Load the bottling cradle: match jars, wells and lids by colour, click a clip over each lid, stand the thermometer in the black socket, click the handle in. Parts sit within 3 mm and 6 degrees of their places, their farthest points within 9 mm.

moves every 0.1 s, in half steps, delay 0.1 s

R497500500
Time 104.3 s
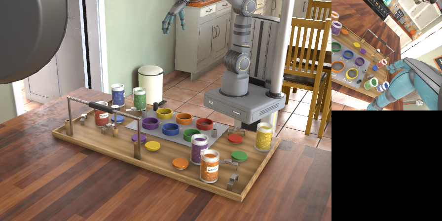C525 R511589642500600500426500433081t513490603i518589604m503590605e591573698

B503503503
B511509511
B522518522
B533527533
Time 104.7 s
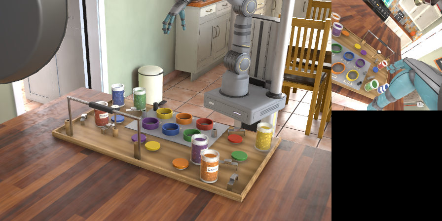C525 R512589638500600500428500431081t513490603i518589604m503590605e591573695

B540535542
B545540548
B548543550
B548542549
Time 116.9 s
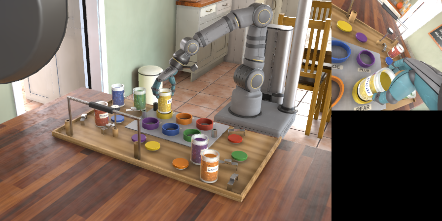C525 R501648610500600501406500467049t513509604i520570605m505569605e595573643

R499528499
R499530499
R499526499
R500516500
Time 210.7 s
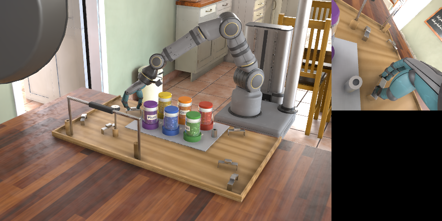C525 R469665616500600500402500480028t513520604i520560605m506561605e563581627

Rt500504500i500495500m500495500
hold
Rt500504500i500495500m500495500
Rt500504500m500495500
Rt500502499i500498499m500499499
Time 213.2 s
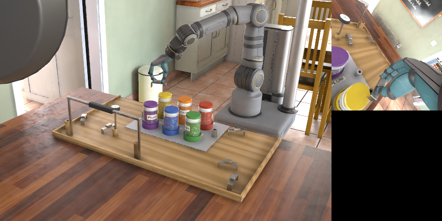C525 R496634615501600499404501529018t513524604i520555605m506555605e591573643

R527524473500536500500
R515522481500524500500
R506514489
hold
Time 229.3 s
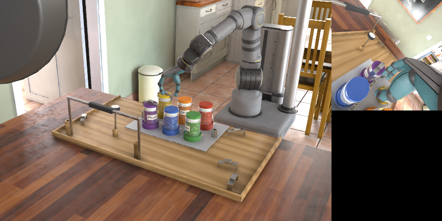C525 R509635583499600498408500538036t513515604i520563606m506563605e585573632

R650516473501474499500
R650522473501476499500
R648526475501476499500
R647532476503476497500
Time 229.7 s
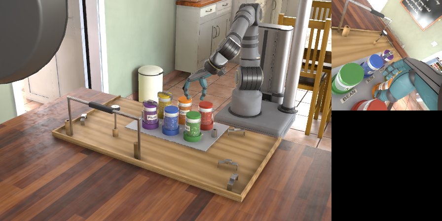C525 R532637579499600498403500525036t513515604i520563606m506563605e587573646

R645540475503476497500e495504518
R641552476503474497500e494500503
R631568477501476499500
R615582481501476499500
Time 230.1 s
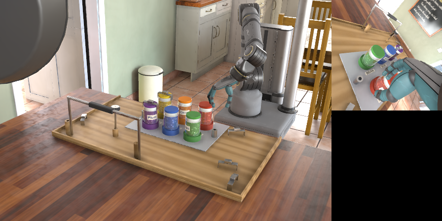C525 R553642575499600499401500514036t513515604i520563606m506563605e586574650

R585584486501480499500
R553578492501486499500
R524554497500492497500
hold
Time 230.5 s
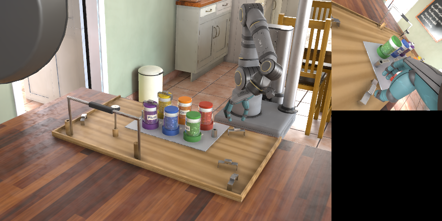C525 R569657573499600500400499502036t513515604i520563606m506563605e588573645

hold
hold
hold
hold
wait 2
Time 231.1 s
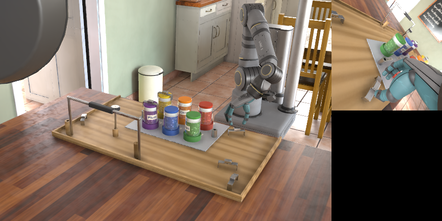C525 R570659573500600500400500500036t513515604i520563606m506563605e588573643

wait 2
R499514499
R499526499500498500500t500503500i500497500m500497500
R499534499t500505499m499498499
R499532501t500503500m500498500
R499522501t500505499i500497499m500498499
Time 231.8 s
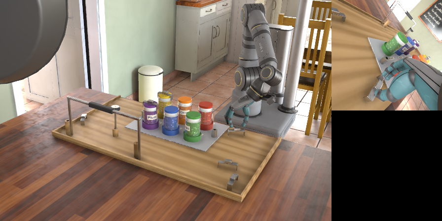C525 R570662573500600500400500500032t513517604i520561606m506562605e589573641

R499512501t500500501i500500499m500499501
Ri500501500
Rt500500501i500498500m500498500
Rt500505500i500496501m500495500
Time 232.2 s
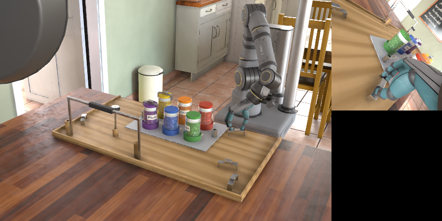C525 R570665573500600500400500499028t513520605i520561605m505560605e589573640

Ri500496500m500495500
Rt500506500i500495500m500495500
Rt500503500i500494500m500500499
Rt500503499i500499500m500498499
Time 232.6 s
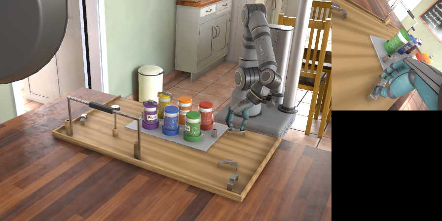C525 R570664573500600500400500499021t513523605i520556606m506556606e589573640

Rt501509497i499497498m500495498
Rt501515495i499494498m499492498
R497498500t501517495i499493498
R497478500500504500500i499492498m499492497
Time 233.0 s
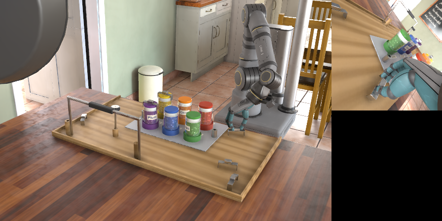C525 R570665573500600500400500499019t513524604i520555605m505555605e589573640

R496452501500510500500m500492497
R491416502500520500500
R481390506500530500500
R465376516500538500500
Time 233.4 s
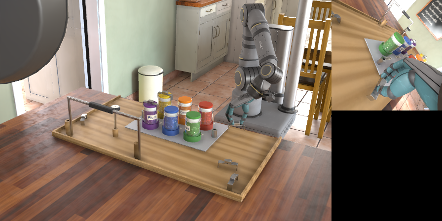C525 R569656573500600500400500506018t513524604i520555605m505555605e588573643

R447378525500542500500
R422398537501542499500
R402422547501542499500e492504524
R386452553501542501500e492504515
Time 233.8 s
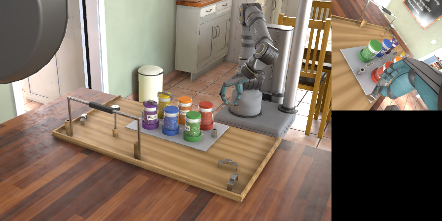C525 R562640576500600499403501525018t513524604i520555605m505555605e587574649

R383476556501540501500
R402506547501534501500
R432526533501524501500
R462528518501514501500
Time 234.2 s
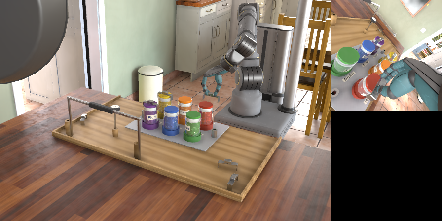C525 R543635585501600500412501547018t513524604i520555605m505555605e587574650

hold
hold
hold
hold
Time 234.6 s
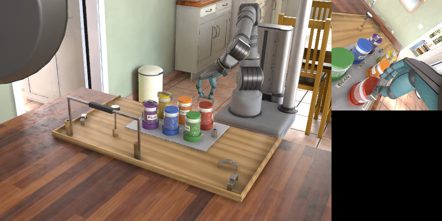C525 R540638587500600500414500551018t513524604i520555605m505555605e587574649

R500502497
R502504496501498501500
R500508497
R500514497
R499518499
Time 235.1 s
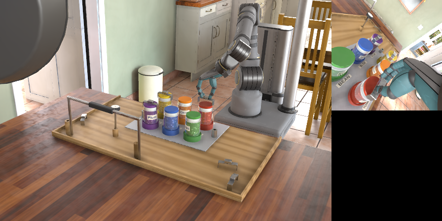C525 R541638586499600501414499550018t513524604i520555605m505555605e587574648

R499524499
R497524500
R497526500
R497524500
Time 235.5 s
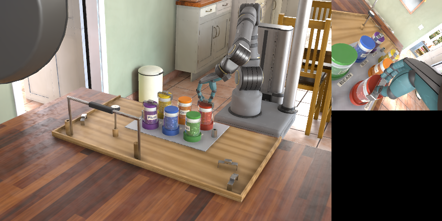C525 R541642586499600501414499550018t513524604i520555605m505555605e587573647

R500522500
R500522500
R500524500
R500526500
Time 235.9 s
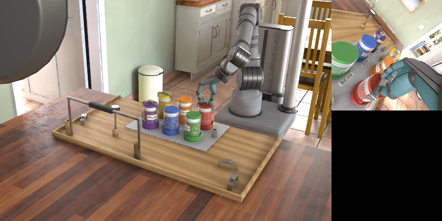C525 R541644586499600500414499550018t513524604i520555605m505555605e587573647

R499524499
R499516499
R499506499
R500496500
R499488501501500499500
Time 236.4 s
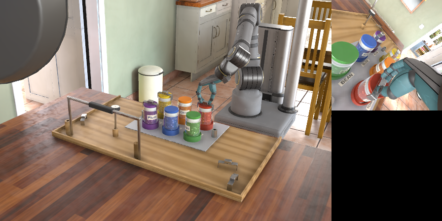C525 R541644586499600500414499550018t513525604i520555605m505555605e587573647

R499486501
hold
hold
hold
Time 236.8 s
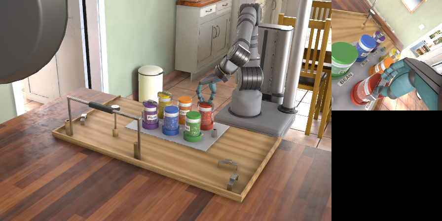C525 R541642586500600501414499550018t513524604i520555605m505555605e587574647

R499496499
hold
R499500499t501508498i499496499m500496499
R499508499t499500500i500499500m500499500
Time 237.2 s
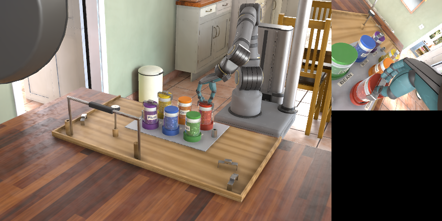C525 R541642586500600501414499550018t513524604i520555605m505555605e587574647

R500512500t500499500i500501500m500501500
Rt500499500i500502500m500502500
Rt500498500i500503500m500503500
Rt500498500i500503500m500503500
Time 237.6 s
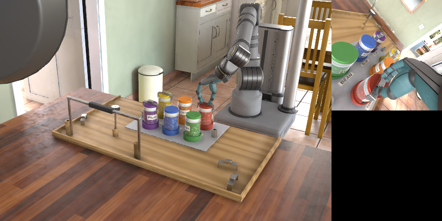C525 R541643586500600501414499550021t513522605i520556605m506556606e587573647

R497492494500498500500t500492500i500506500m500506500
R499476484500494500500t500491500
R501466463500484500500
R507470437500470500500t500498500
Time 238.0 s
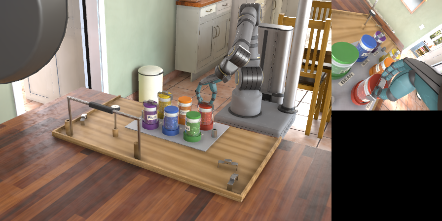C525 R541643586500600500413499550031t513518605i520561605m506561606e587573647

R510484417500460500500
R514496403500454500500t500501500
R513502399500450500500
R513506399500450500500
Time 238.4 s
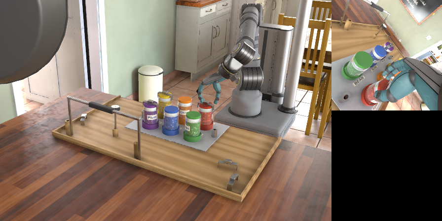C525 R542639575500600501406499533037t513514605i520563605m506564606e588573642

R513510399500450500500
R513514399499450499500
R513516399499450499500
R511516400499450499500
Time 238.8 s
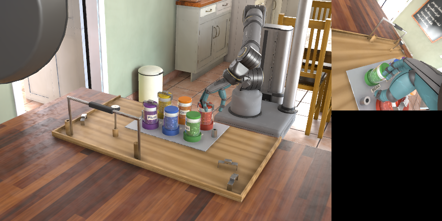C525 R544640558500600501400499506036t513515605i520563605m506564606e589573633

R511516400499450499500
R512518401497450500500
R511518400497450500500
R512518401499450501500
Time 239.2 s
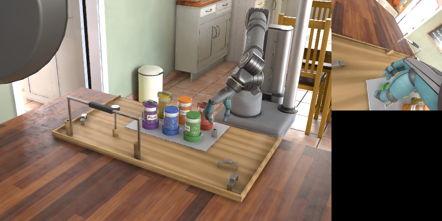C525 R547643542500600501402500478036t513515605i520563605m506564606e590575624

R511518400500450500500
R511520400500450500500
R511522400499450499500
R511524400499450499500
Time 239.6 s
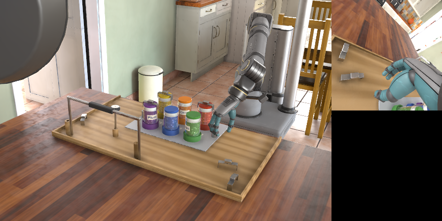C525 R549646526500600501412500453036t513515605i520563605m506564606e590578614

R511526403499450499500
R511526403499450499500
R511530406497450500500
R511534406497450500500
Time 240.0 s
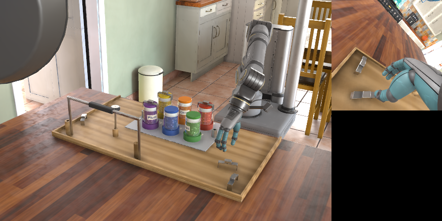C525 R551650511500600501428501430036t513515605i520563605m506564606e588583604

R509538415499454499500
R507542431499462499500
R503538453499474499500
R501524475
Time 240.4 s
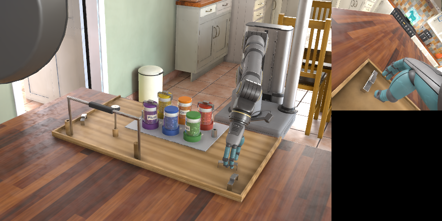C525 R553656497500600501448501414036t513515605i520563605m506564606e582591595

hold
R500504497
hold
R499500501500498500500
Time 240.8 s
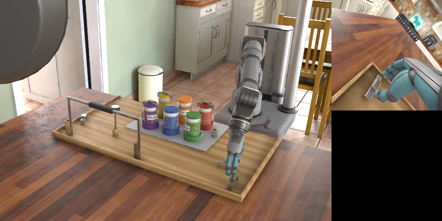C525 R553659493500600500454500411036t513515605i520563605m506564606e580594592

hold
R499498501
hold
hold
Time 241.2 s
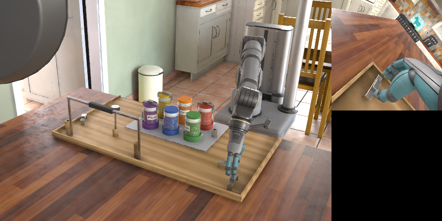C525 R553659493500600500454500411036t513515605i520563605m506564606e580594592

hold
hold
R500498503
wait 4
R497514497
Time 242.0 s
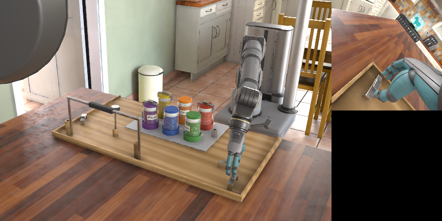C525 R554659493500600500454500411036t513515605i520563605m506564606e580593592

R497526494t500503500i500497500m500497500
R497534494t500505499m500497499
R497532497t500502500m500498500
R499524501t500504499i499498499m500497499
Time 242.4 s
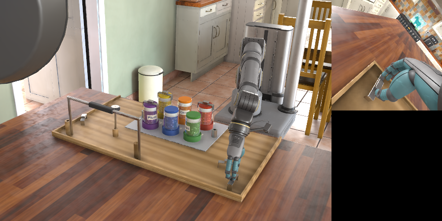C525 R553663493500600500454500411031t513518604i520561605m506561605e580595591

R499512501t500500501i499500500m500499500
hold
Rt500501500i500499500m500498500
Rt500505500i501495500m500495500
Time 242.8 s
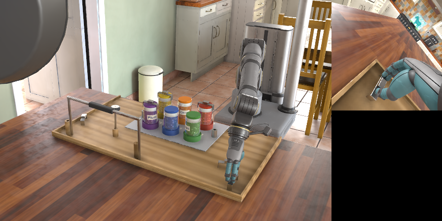C525 R553665493500600500454500411028t513519605i519561605m506560605e580595590

hold
Rt500505500i500496500m500495500
Rt500505500i500495500m500501500
Rt500503499i500499499m500499499
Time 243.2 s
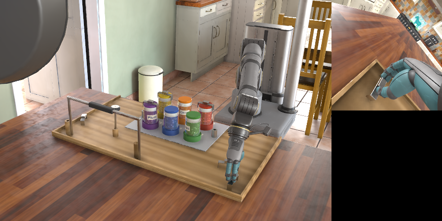C525 R553665493500600500454500411021t513522605i520556605m506556605e580595590

Rt501509497i499496499m500496498
Rt501515495i499494498m499492497
R497498503t501516495i499492498m499492497
R495480513
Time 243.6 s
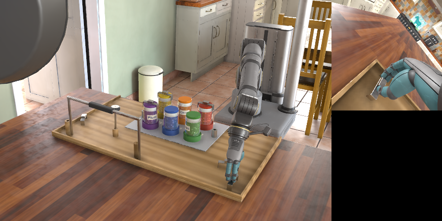C525 R553665493500600500454500411019t513524604i520556605m506555605e580596590

R488460528
R478438559
R465430589
R456428614
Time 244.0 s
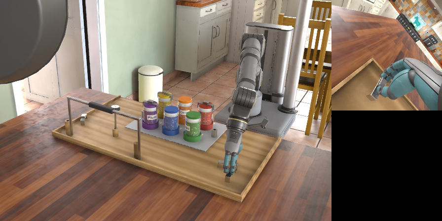C525 R552660496500600500454500411018t513524604i520555605m505555605e580592594

R453434625
R453442625
R456450617501502499500
R464460596501510499500
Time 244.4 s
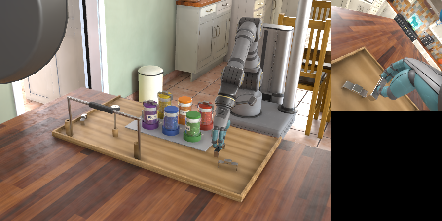C525 R544648517500600500454500411018t513524604i520555605m505555605e580581610

R473470574501520499500
R478480556500534500500
R481484545500542500500
R481484542500550500500
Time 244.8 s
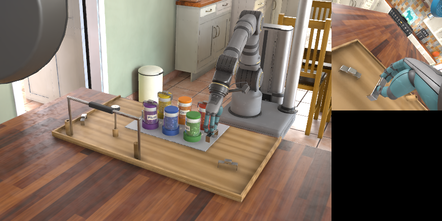C525 R540644529500600500444500417018t513524604i520555605m505555605e583576621

R483484540501552501500
R483484540501554501500
R483484540500554500500
R484486539500554500500
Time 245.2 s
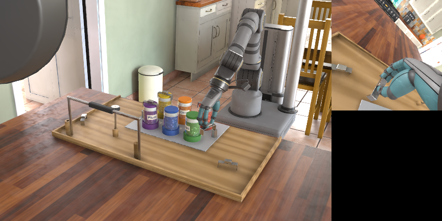C525 R538642535500600500426500433018t513524604i520555605m505555605e585575624

R483486540500552500500
R484486542500552500500
R484486542500552500500
R484486542500554500500
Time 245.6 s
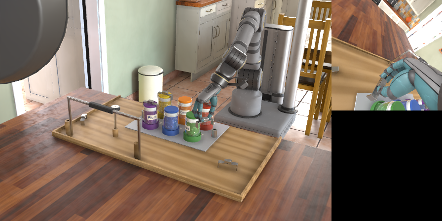C525 R535639542500600500408500461018t513524604i520555605m505555605e586574626

R483488540500554500500
R483488540500554500500
R483488540501552501500
R483490540503552500500
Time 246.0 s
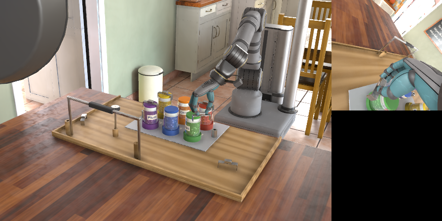C525 R532637549500600499401500489018t513524604i520555605m505555605e587574626

R484490542501552499500
R483492543501554499500
R483492543500554500500
R483496543500552500500
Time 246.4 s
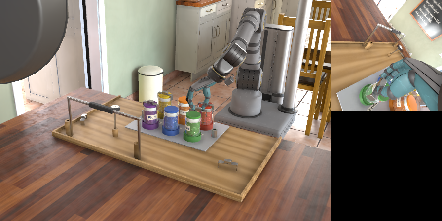C525 R530636554500600500401500515018t513524604i520555605m505555605e586575625

R483500540500552500500
R484510536500546500500
R487516531501538501500
R492516521
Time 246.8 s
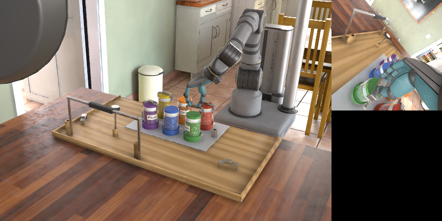C525 R528636562500600500410501545018t513524604i520555605m505555605e585575623

R494510511500512500500
hold
hold
hold
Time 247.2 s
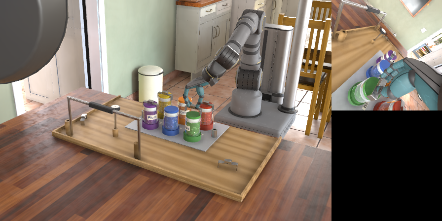C525 R527638564500600500414500551018t513524604i520555605m505555605e585575622

R500502500497498500500
R503504500496498501500
R503508500496498501500
R503512500
R500518500
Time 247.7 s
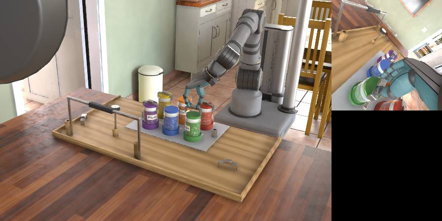C525 R527638564500600498414501551018t513524604i520555605m505555605e585575623

R499522501
R497526500
R497524500
R497524500
